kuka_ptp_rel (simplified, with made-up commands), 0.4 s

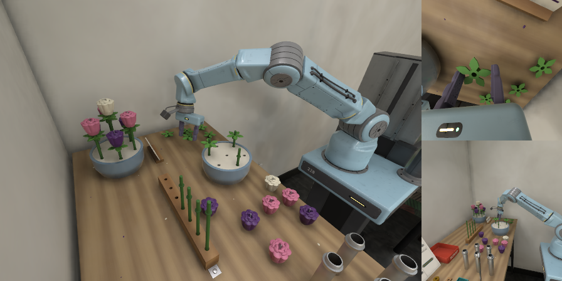R joints 17 58 -45 71 31 81 58, 597 -371 72, 20 11 -97, 51 -86 1, 51. Torso joints 502. Base. Camera 870 260 482, -45 -71 -54, -85 52 3

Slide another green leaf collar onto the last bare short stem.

PTP_REL {A1 -7.47, A2 -9.35, A3 -3.19, A4 7.67, A5 -4.64, A6 1.74, A7 3.68}
GRIP(46.7)
